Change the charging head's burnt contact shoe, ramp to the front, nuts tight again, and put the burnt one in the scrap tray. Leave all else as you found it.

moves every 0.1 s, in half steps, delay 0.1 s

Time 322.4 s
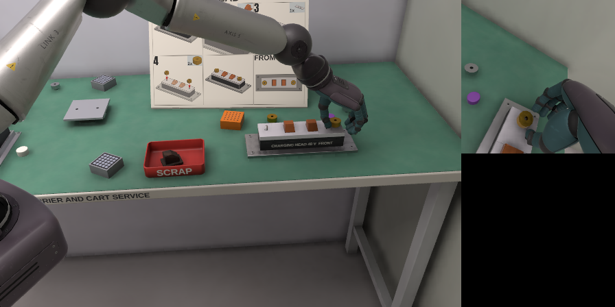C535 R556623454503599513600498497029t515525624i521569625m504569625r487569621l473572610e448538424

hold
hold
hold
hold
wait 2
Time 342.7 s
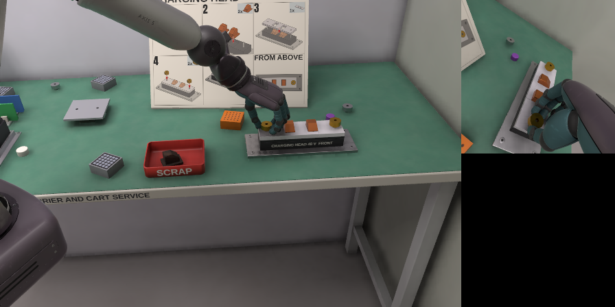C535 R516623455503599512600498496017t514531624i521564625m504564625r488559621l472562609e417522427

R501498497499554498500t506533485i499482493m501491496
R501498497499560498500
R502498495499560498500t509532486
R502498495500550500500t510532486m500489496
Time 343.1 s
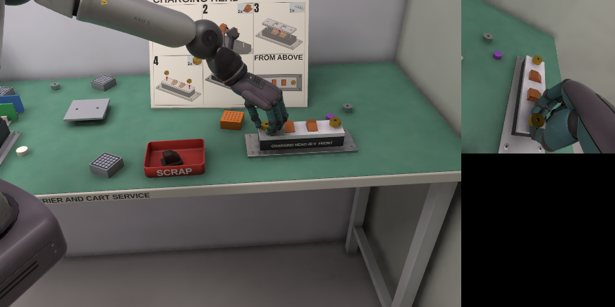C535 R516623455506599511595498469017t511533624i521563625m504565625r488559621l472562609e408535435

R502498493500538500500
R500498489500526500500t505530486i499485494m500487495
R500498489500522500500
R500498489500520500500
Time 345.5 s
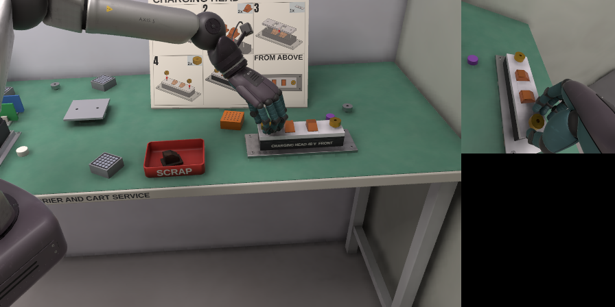C535 R517621456509599509583497444037t514522624i521573626m504576626r488571622l472573610e406547440

R502388446501534502500r500511499l501507498
R504388418501552502500t500499500l502502499
R505400402501562502500
R504422405500562500500
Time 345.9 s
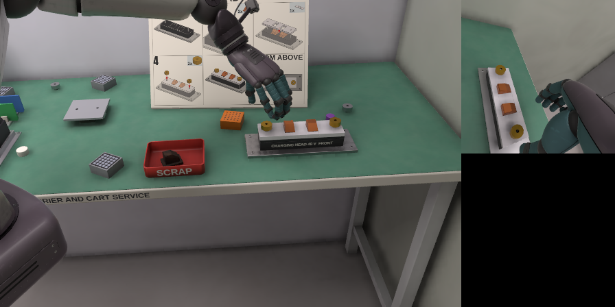C535 R517606450510599507574497433070t515504625i521589626m504589626r488589622l473588609e405540437

R503446425500550500500
R502468453
R501484474
hold
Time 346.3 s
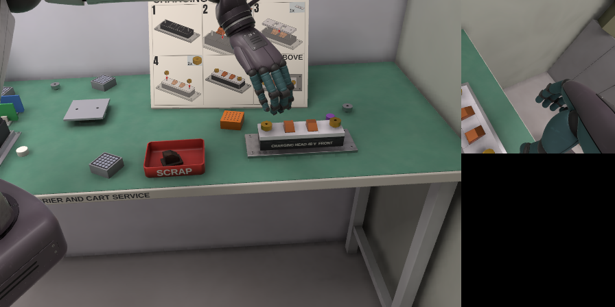C535 R518596437512599505552498415069t515505625i521589626m504589626r488590621l473588609e409538437

hold
hold
hold
hold
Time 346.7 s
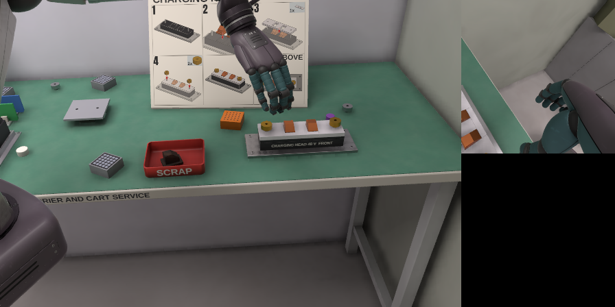C535 R518595436512599504550498414069t515505625i521589626m504589626r488590621l473588609e409538436

hold
R501500497
hold
hold
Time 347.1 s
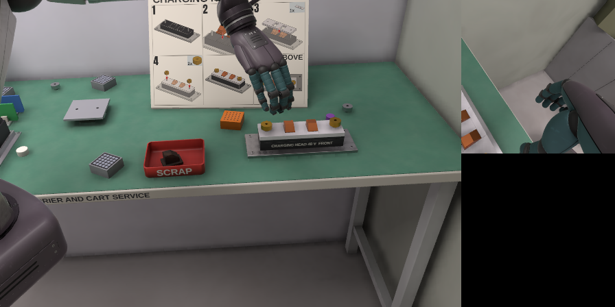C535 R518595436512599504550497414069t515505625i521589626m504589626r488590621l473588609e409538436

hold
hold
hold
hold
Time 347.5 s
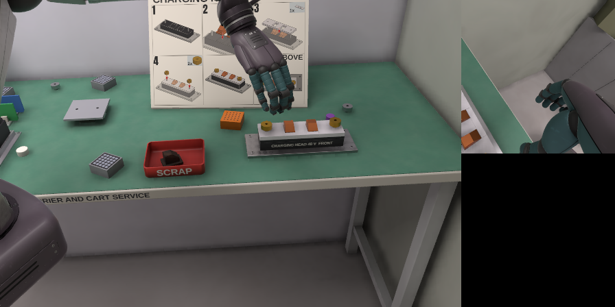C535 R518595436512599504550497414069t515505625i521589626m504589626r488590621l473588609e409538436

done
